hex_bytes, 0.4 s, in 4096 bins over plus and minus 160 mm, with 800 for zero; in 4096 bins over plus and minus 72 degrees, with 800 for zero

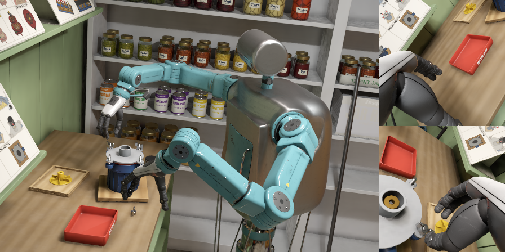R -222 693 1730, 0 100 0, -61 0 -79, 35, tips 15 21 124, 24 72 125, 7 72 125. L -53 671 1213, 0 100 0, 89 0 -45, 96, tips 15 12 123, 21 -106 124, 4 -106 125. Base. Camera 1760, 3 35 94, 100 -9 0

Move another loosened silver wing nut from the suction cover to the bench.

7F980C97180280176AC1D8028348008007BD8008007A8800800800800800800800000800800800800800800800800800800800800
